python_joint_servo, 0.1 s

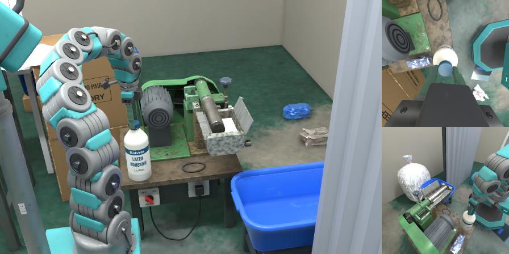R joints 36 3 -21 23 43 27 69, 486 -114 596, 0 -1 -100, -96 29 0, 36. Torso joints 179. Camera -925 -144 1401, 85 -11 -51, -15 -99 -4
arm.servo_j([0.634, 0.045, -0.373, 0.400, 0.744, 0.471, 1.212])
arm.gripper.move(0.036)
torso.move(0.179)

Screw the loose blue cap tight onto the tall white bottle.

arm.servo_j([0.647, 0.043, -0.398, 0.404, 0.795, 0.470, 1.394])
arm.gripper.move(0.000)
torso.move(0.178)
